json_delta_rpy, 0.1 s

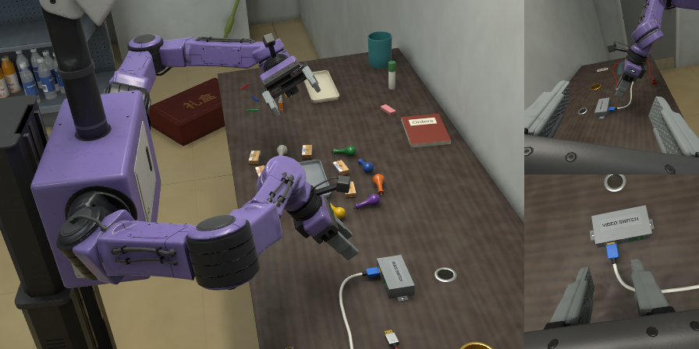R 512 -98 100, 56 3 -83, 6 -100 0, 45. L 452 221 273, 18 -98 -7, -91 -14 -40, 94. Camera 370 -1193 1009, -1 83 -55, 99 -6 -10

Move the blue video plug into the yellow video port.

{"right": {"position": {"x": -1.4, "y": 0.2, "z": 1.9}}}
